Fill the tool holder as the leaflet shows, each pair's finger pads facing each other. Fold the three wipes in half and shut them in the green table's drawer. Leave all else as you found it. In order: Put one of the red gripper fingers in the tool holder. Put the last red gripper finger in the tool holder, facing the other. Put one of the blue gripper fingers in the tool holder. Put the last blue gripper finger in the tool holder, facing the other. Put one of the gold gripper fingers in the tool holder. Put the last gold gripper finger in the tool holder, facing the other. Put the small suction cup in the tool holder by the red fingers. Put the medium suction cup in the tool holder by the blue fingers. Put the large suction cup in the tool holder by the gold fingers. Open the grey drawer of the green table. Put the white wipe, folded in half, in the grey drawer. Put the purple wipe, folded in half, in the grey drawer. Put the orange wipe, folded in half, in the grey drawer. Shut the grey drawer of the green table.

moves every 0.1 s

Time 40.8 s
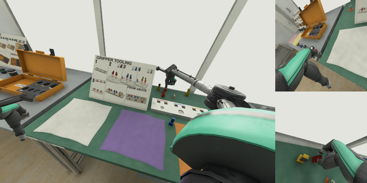C536 R574603418500600500560500580000t513535624i522555626m506544565r490541558l479540553e588551317 L398592303500600500564500423096t515512623i521394624m504394625r487393622l472396602e422595216 E460529

R502468492500493500500
R504467488500489500500t508520493m500501498r499501499l500501499
R504475485499486501500
R502485484499484501500
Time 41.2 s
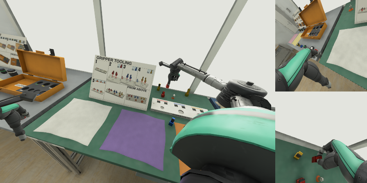C536 R575591414500600500548500588000t514535624i522555626m506545563r490541557l478541552e595541312 L398592303500600500564500423096t515512623i521394624m504394625r487393622l472396602e422595217 E460529

R500493484499484500500t508520492i498479490r500502499l500501499
R500497484499484500500
R500498484500484501500t509521492
R500498484500485501500i502481491
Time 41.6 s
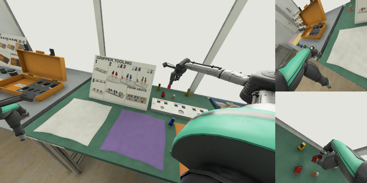C536 R575589408501600500528500596001t516534624i518555626m506545563r490543556l478542551e601528304 L398592303500600500564500423096t515512623i521394624m504394625r487393622l472396602e422595216 E460529

R500498484500485501500
R500498484500485501500t501522492i503482493
R500498484499485500500
R500498484499484500500t498520492i504481492
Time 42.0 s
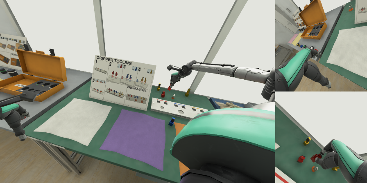C536 R575589400500600500503500600001t522535624i516557626m506545563r490543556l478542551e604521298 L398592303500600500564500423096t515512623i521394624m504394625r487393622l472396602e422595216 E460529

R498499485500484500500
R497500486500485500500t497519493i504479491
R495500486499485500500
R494500487499484501500
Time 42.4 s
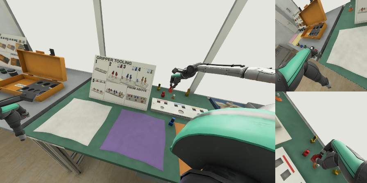C536 R574588394501600500480500598001t519534624i516556626m506545563r490543556l478542551e606518293 L398592303500600500564500423096t515512623i521394624m504394625r487393622l472396602e422595216 E460529

R493501487500484501500
R493501487500484500500
R493501487499484500500
R493501487499484500500
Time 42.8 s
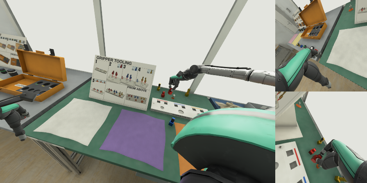C536 R571589388500600500457500590001t518534624i516556626m506545563r490543556l478542551e608520290 L398592303500600500564500423096t515512623i521394624m504394625r487393622l472396602e422595216 E460529

R493501488500485500500
R493501488500485500500
R493501487499484500500
R494501487499484500500t499520493i504479491
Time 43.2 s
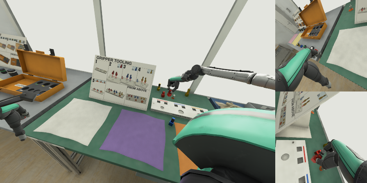C536 R567589383500600500437500578001t518534624i516556626m506545563r490543556l478542551e610522288 L398592303500600500564500423096t515512623i521394624m504394625r487393622l472396602e422595216 E460529

R494501487499485500500
R493501487499485500500
R493501487500484501500
R493501487500484501500
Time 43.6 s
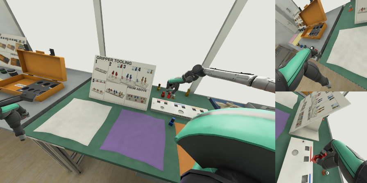C536 R565590377500600500421500561001t517534624i516556626m506545563r490543556l478542551e611525287 L398592303500600500564500423096t515512623i521394624m504394625r487393622l472396602e422595216 E460529

R493501487499485500500
R493504489499485499500
R495509491500484499500
R497511494500486498500
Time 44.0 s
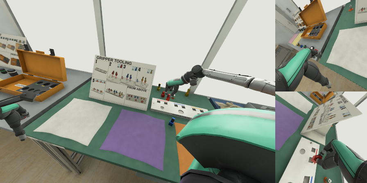C536 R562591373501600500410501544001t516534624i516556626m506545563r490543556l478542551e611527288 L398592303500600500564500423096t515512623i521394624m504394625r487393622l472396602e422595216 E460529

R498509496499490498500
R498506497499494499500
R499502498500497500500
hold
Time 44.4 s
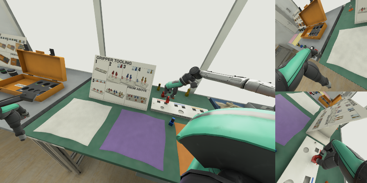C536 R561595371503600500405502531001t516534624i516556626m506545563r490543556l478542551e611529290 L398592303500600500564500423096t515512623i521394624m504394625r487393622l472396602e422595216 E460529

Rt500520493
hold
R500500501500499500500
R500502501501497500500
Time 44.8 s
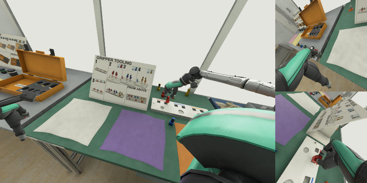C536 R561595371502600500405502530001t515534624i516556626m506545563r490543556l478542551e610529290 L398592303500600500564500423096t515512623i521394624m504394625r487393622l472396602e422595216 E460529

R499503501501494500500
R499504502502492500500
R499505502502490500500
R500505502502490499500
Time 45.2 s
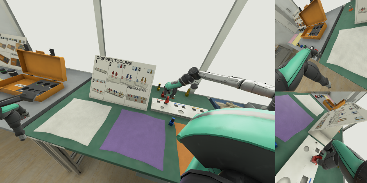C536 R561597372502600503402501519001t515534624i516556626m506545563r490543556l478542551e610530292 L398592303500600500564500423096t515512623i521394624m504394625r487393622l472396602e422595216 E460529

R499505502501493500500
R500505501501497500500
R500504500
hold
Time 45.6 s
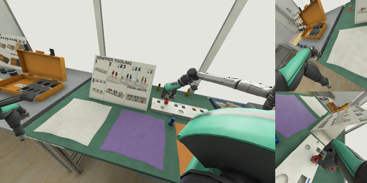C536 R561599373502600505401502513001t515534624i516556626m506545563r490543556l478542551e609531294 L398592303500600500564500423096t515512623i521394624m504394625r487393622l472396602e422595216 E460529

hold
hold
R500500499500501500500
R500500499500502500500
R500499499499503501500
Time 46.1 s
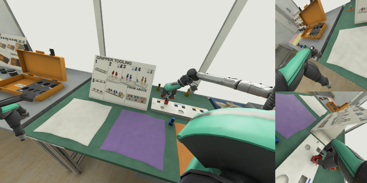C536 R561599373502600505401502514001t515534624i516556626m506545563r490543556l478542551e609531293 L398592303500600500564500423096t515512623i521394624m504394625r487393622l472396602e422595216 E460529

R500499500499504501500
R500499500499504501500
R500499499500504501500
R500499499500503500500
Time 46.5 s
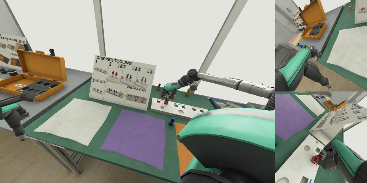C536 R561599373501600504402500520001t515534624i516556626m506545563r490543556l478542551e610531292 L398592303500600500564500423096t515512623i521394624m504394625r487393622l472396602e422595216 E460529

R500499499499502500500
hold
R500500500500501500500
hold
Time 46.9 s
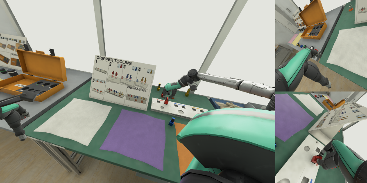C536 R561599372501600503402500522001t515534624i516556626m506545563r490543556l478542551e610530292 L398592303500600500564500423096t515512623i521394624m504394625r487393622l472396602e422595216 E460529

hold
R500500500
R500501500
R500503500
R500503500
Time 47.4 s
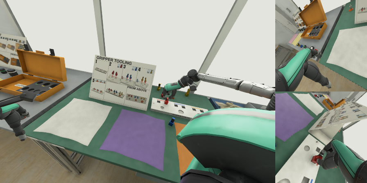C536 R561600373501600503403500522001t515534624i516556626m506545563r490543556l478542551e610531292 L398592303500600500564500423096t515512623i521394624m504394625r487393622l472396602e422595216 E460529

R500504500
R500504500
R500504500
R500503500
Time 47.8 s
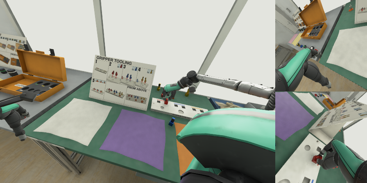C536 R561601373501600503403500522001t515534624i516556626m506545563r490543556l478542551e609531293 L398592303500600500564500423096t515512623i521394624m504394625r487393622l472396602e422595216 E460529

R501503500
R501503500
R500503500
hold
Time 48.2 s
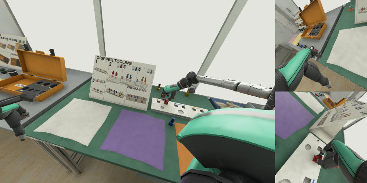C536 R561603373501600503403500522001t514534624i516556626m506545563r490543556l478542551e609531293 L398592303500600500564500423096t515512623i521394624m504394625r487393622l472396602e422595216 E460529

hold
R500501500t502515495i503484494
Rt501505498i501494498
Rt500499500i500501500
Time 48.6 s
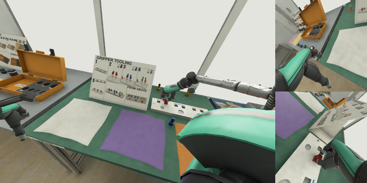C536 R561603373501600503403500522002t515534624i517556626m506545563r490543556l478542551e609531293 L398592303500600500564500423096t515512623i521394624m504394625r487393622l472396602e422595217 E460529

Rt500499500i499501500
Rt500499500i499502500
Rt500498500i499502500
Rt500495500i499507499m500500502r500499501l500499501
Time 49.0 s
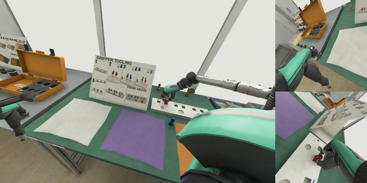C536 R561604373501600503403500522006t514531624i516559626m506545563r490543556l478542551e609531293 L398592303500600500564500423096t515512623i521394624m504394625r487393622l472396602e422595216 E460529

Rt500491500i499510499r500500503l501497503
Rt501493500i500508500m500499507r500498506l501497504
Rt501497500i500504500m500499504r500499504l501499505
Rt501502500m500499507r500498506l500500504
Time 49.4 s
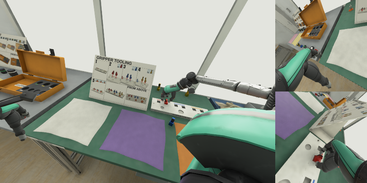C536 R561604373501600503403500522017t515524624i515568626m506544568r490541561l479539556e609531293 L398592303500600500564500423096t515512623i521394624m504394625r487393622l472396602e422595216 E460529

Rt500502500m500500505r500499505l500500502
Rm500500505r500499503l500500502
Rr500500502
Rl500500502
R500498499t500497500i500503500
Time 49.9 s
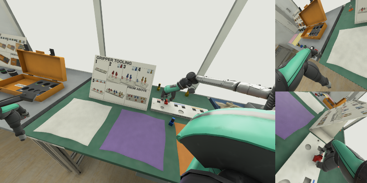C536 R561604373501600503403500522015t515526624i515568625m507543574r490540566l478539558e609531293 L398592303500600500564500423096t515512623i521394624m504394625r487393622l472396602e422595216 E460529

R500493499t500496500i500504500l501500501
R500486501t500496500
R500480505500499501500
R501480510500497501500
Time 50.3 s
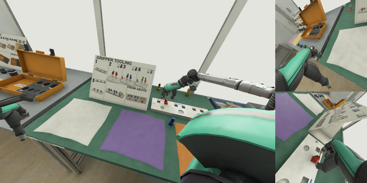C536 R561598374501600503402500522021t515522624i515572625m507543574r490540566l479539559e609531293 L398592303500600500564500423096t515512623i521394624m504394625r487393622l472396602e422595217 E460529

R501487520499494500500
R501495529498491500500
R501499534498490500500
R501500534499490500500
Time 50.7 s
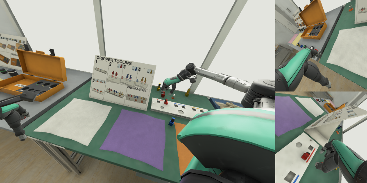C536 R561595385500600501401499510021t515521624i515572625m507543574r490540566l479539559e602536304 L398592303500600500564500423096t515512623i521394624m504394625r487393622l472396602e422595216 E460529

R502502533499490500500
R502503531499490499500
R501504525500492499500
R500504518500494499500
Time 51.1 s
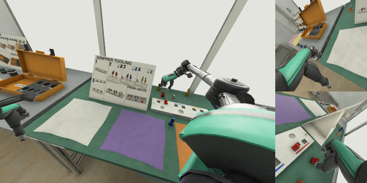C536 R562596396499600500400499497021t515521624i515572625m507543574r490540566l479539559e585544320 L398592303500600500564500423096t515512623i521394624m504394625r487393622l472396602e422595216 E460529

R500502509
hold
hold
R501500500
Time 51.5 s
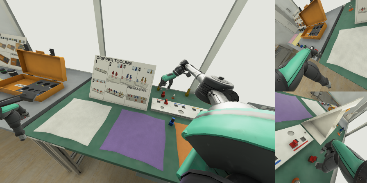C536 R562597400499600500400499494021t515521624i515572625m507543574r490540566l479539559e579545323 L398592303500600500564500423096t515512623i521394624m504394625r487393622l472396602e422595216 E460529

hold
hold
R500502499
R501504498
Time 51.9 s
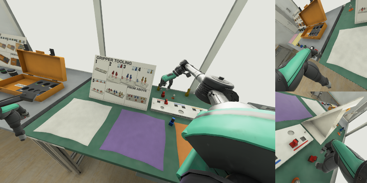C536 R562597400500600500400500494021t515521624i515572625m507543574r490540566l479539559e579545323 L398592303500600500564500423096t515512623i521394624m504394625r487393622l472396602e422595216 E460529

R501507498500499500500
R500510498
R500512498
R501511499
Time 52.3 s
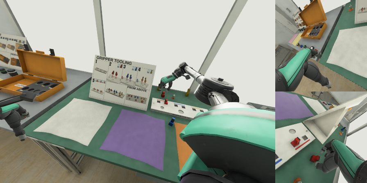C536 R562601399500600500400500493021t515521624i515572625m507543574r490540566l479539559e579547323 L398592303500600500564500423096t515512623i521394624m504394625r487393622l472396602e422595216 E460529

R501509500
R500507500
R499504500500500499500
hold
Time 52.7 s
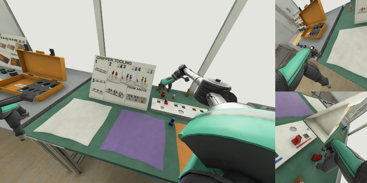C536 R562605399500600500400500493021t515521624i515572625m507543574r490540566l479539559e578548323 L398592303500600500564500423096t515512623i521394624m504394625r487393622l472396602e422595216 E460529

hold
hold
Rt500506500i499495500
hold
Rt500506500i500495500
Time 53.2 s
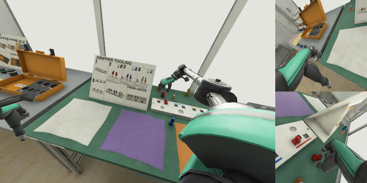C536 R562605399500600500400500493018t515524625i515570625m507543574r490540566l479539559e578548323 L398592303500600500564500423096t515512623i521394624m504394625r487393622l472396602e422595216 E460529

Rt500505500i500494500
Rt500505500
Rt500504500i500495500
Rt500504500i501494500
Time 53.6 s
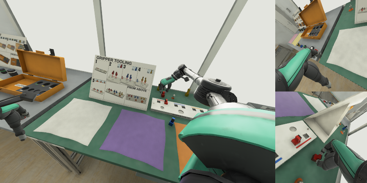C536 R562605399500600500400500493008t515530625i515563626m507543574r490540566l479539559e578548323 L398592303500600500564500423096t515512623i521394624m504394625r487393622l472396602e422595216 E460529

Rt500505500i501494500
Rt500503500i501494500
Rt501506498i501494498r500500499
Rt501513495i502488495m500500497r500500497l500500498
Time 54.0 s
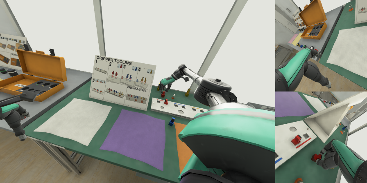C536 R562605399500600500400500493005t515532625i516560626m507543574r490540566l479539559e578548323 L398592303500600500564500423096t515512623i521394624m504394625r487393622l472396602e422595216 E460529

Rt502519493i503484493
Rm500500497r500500497l501500497
R500499499i502483494m500500497r500500497
Rm500500497r500500497l501501498
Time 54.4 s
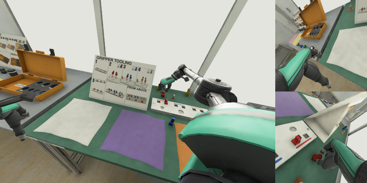C536 R562605399501600500400500493002t515534624i516559625m507544570r490540562l479540556e579548323 L398592303500600500564500423096t515512623i521394624m504394625r487393622l472396602e422595216 E460529

Rm500500497r500500497l500500498
hold
R500495500m500500497r500500497l500500498
R500487500
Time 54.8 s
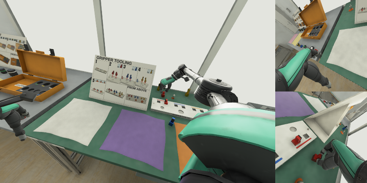C536 R562604399501600500400501493003t515534624i516559626m507544568r490540560l479540554e579547323 L398592303500600500564500423096t515512623i521394624m504394625r487393622l472396602e422595216 E460529

R500479498501503500500
R499474495501508501500m500500497r500501498l500501498
R499472492500512501500
R499474490500514501500
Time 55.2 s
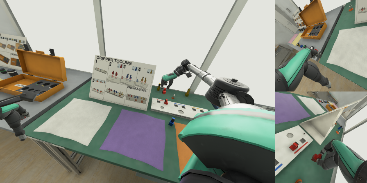C536 R562595398500600501400500501003t515534624i516559626m507544565r490541557l479541552e588543317 L398592303500600500564500423096t515512623i521394624m504394625r487393622l472396602e422595216 E460529

R498481490500515501500m500501499r499501499l500501499
R498490490500516501500
R498497490500516500500
R498499489501516500500r500502500
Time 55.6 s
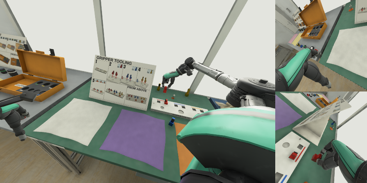C536 R561589393500600500404500526003t515534624i516559626m507545563r490542556l478542551e599538308 L398592303500600500564500423096t515512623i521394624m504394625r487393622l472396602e422595216 E460529

R498498489501516501500e518492479
R498498489500515501500e515494479
R497498490500515501500e512491482
R498499490500516500500e511488481
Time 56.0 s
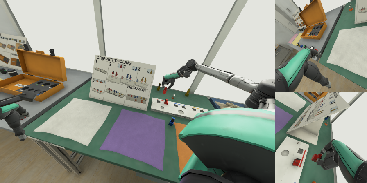C536 R560588388500600500412500548003t515534624i516559626m507545563r490543556l478542551e606534299 L398592303500600500564500423096t515512623i521394624m504394625r487393622l472396602e422595216 E460529

R498498490500516500500e510489481
R498497490501515500500
R498498490500515500500
R498499490500516500500
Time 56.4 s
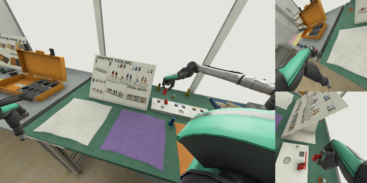C536 R559588384500600501426500567003t515534624i516559626m507545563r490543556l478542551e609529292 L398592303500600500564500423096t515512623i521394624m504394625r487393622l472396602e422595217 E460529

R498499490500516500500
R497498490500515500500
R496498491500515501500
R496500493500516501500
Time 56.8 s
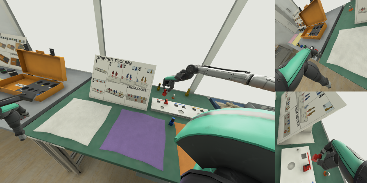C536 R558588380500600500444500583003t515534624i516559626m507545563r490543556l478542551e611523287 L398592303500600500564500423096t515512623i521394624m504394625r487393622l472396602e422595217 E460529

R496500495500516500500
R496500495500516500500
R495500494500516500500
R495500494500516500500
